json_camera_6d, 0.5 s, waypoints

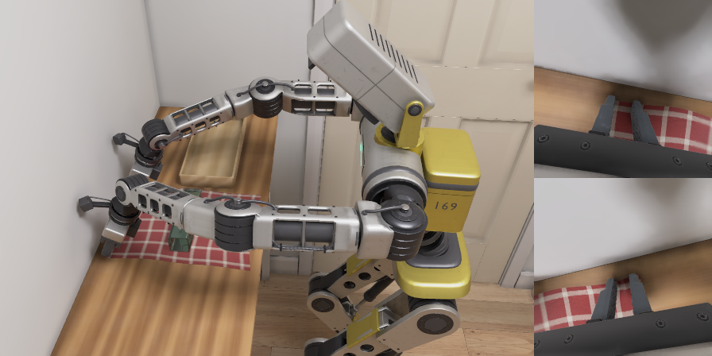R -359 32 1419, -43 66 61, 10 -64 76, 20. L -378 163 1262, -43 66 61, 10 -64 76, 26. Base. Camera 952, 0 -77 -64
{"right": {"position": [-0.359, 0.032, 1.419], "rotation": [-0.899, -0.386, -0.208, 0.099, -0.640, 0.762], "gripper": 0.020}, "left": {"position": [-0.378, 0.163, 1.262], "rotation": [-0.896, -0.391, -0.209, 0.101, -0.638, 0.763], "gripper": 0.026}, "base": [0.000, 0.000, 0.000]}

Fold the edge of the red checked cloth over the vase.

{"right": {"position": [-0.359, 0.039, 1.414], "rotation": [-0.902, -0.383, -0.200, 0.101, -0.638, 0.763], "gripper": 0.005}, "left": {"position": [-0.376, 0.158, 1.271], "rotation": [-0.903, -0.380, -0.202, 0.098, -0.639, 0.763], "gripper": 0.005}, "base": [0.000, 0.000, 0.000]}
